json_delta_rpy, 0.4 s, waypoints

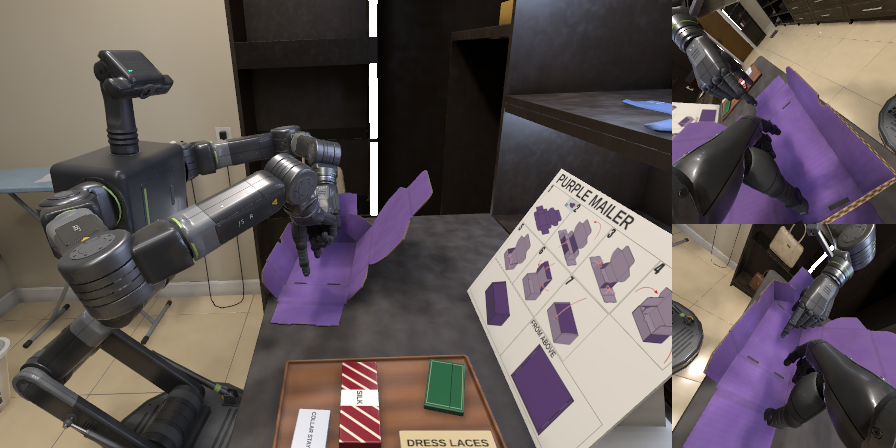R 497 -149 84, 8 -7 -99, 7 100 -7, 48, tips 16 3 124, 16 90 126, 6 43 75, -10 40 66, -21 39 60. L 486 35 43, 9 0 -100, 0 100 0, 72, tips 15 13 123, 15 -106 123, 6 -44 75, -10 -40 66, -21 -39 60. Base. Camera 665 -903 484, -14 91 -39, 99 13 -4

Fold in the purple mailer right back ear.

{"right": {"position": {"x": -0.6, "y": -47.6, "z": -2.4}, "rotation": {"roll": -3.7, "pitch": 3.4, "yaw": -4.9}, "grip": 0.31, "thumb": {"thumb_x": 0.1, "thumb_y": 13.3, "thumb_z": -17.4}, "index": {"index_x": 0.0, "index_y": -10.3, "index_z": -15.8}, "middle": {"middle_x": 0.0, "middle_y": 0.0, "middle_z": -0.1}, "ring": {"ring_x": -0.1, "ring_y": -0.2, "ring_z": -0.4}, "little": {"little_x": 0.4, "little_y": 0.6, "little_z": 0.5}}, "left": {"position": {"x": -0.2, "y": 0.6, "z": -29.6}, "rotation": {"roll": 1.4, "pitch": 0.0, "yaw": 0.0}, "thumb": {"thumb_x": -0.1, "thumb_y": 0.1, "thumb_z": 0.4}, "index": {"index_x": 0.1, "index_y": -0.1, "index_z": 0.0}, "middle": {"middle_x": 0.0, "middle_y": -0.5, "middle_z": -0.4}, "ring": {"ring_x": -0.1, "ring_y": -0.4, "ring_z": -0.1}, "little": {"little_x": 0.3, "little_y": 0.1, "little_z": 0.2}}}
